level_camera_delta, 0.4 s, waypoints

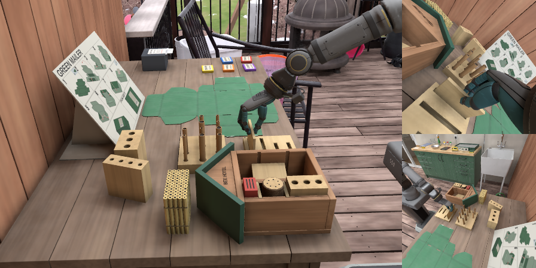R 121 477 867, -4 100 0, -100 -4 2, 4, tips 12 31 105, 18 47 105, 3 48 105. Base. Camera 1400, -2 49 87, 100 3 0

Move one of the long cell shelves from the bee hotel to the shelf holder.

R500500500500500500509t500495500i500506500m500506500 B500500500
